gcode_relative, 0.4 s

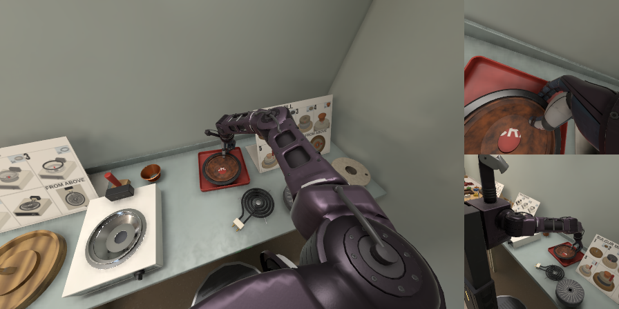R 590 -255 46, -32 27 -91, 69 -59 -42, 36, tips 13 15 104, 20 64 105, 5 64 105, -8 34 56, -18 33 50. Base. Head -29 49. Camera 121 -40 636, 58 -31 -75, -48 -88 0

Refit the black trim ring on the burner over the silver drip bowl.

G91 G1 X-3.7 Y3.1 Z12.0 A0.0 B0.0 C0.0 S34.9
M100 (middle) 0.1 -0.8 0.4
